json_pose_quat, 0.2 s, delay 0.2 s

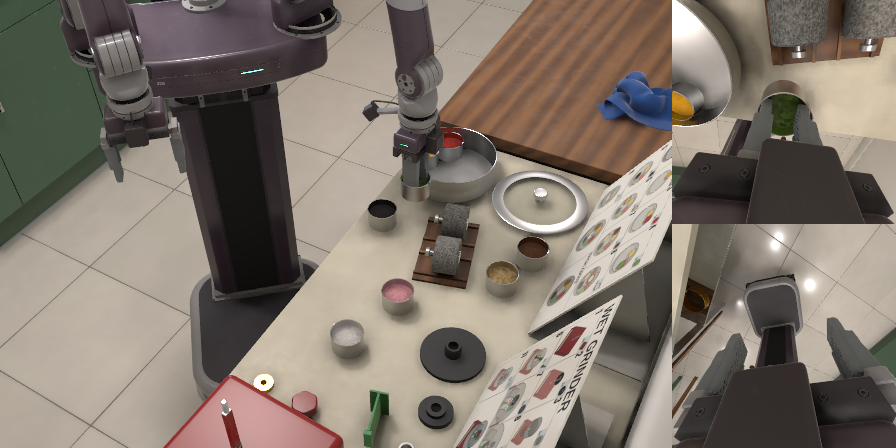R 327 -124 256, 0 0 -100, 0 -100 0, 94. L 296 345 117, 1 -1 -100, 75 -66 1, 27. Camera 1374 62 1070, -72 8 -69, 17 98 -5
{"right": {"position": [0.327, -0.124, 0.256], "rotation": [0.000, -1.000, 0.000, 0.001], "gripper": 0.094}, "left": {"position": [0.296, 0.345, 0.117], "rotation": [0.007, 0.911, 0.412, 0.002], "gripper": 0.027}}

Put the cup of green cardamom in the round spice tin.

{"right": {"position": [0.327, -0.123, 0.256]}, "left": {"position": [0.233, 0.422, 0.117], "rotation": [0.000, 0.911, 0.412, 0.001], "gripper": 0.029}}
